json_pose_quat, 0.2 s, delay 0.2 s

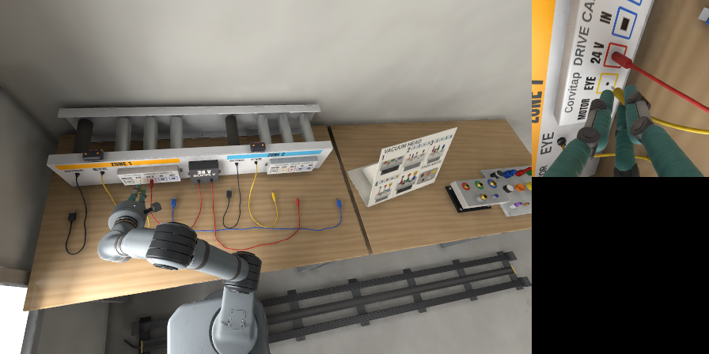R 562 295 75, 81 0 -59, -29 -86 -41, 15. Base. Camera 132 43 1004, 42 -22 -88, -17 -97 16
{"arm": {"position": [0.562, 0.295, 0.075], "rotation": [0.121, -0.860, 0.233, -0.438], "gripper": 0.015}, "base": [0.000, 0.000, 0.000]}

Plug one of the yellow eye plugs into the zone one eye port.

{"arm": {"position": [0.574, 0.295, 0.076], "gripper": 0.000}}
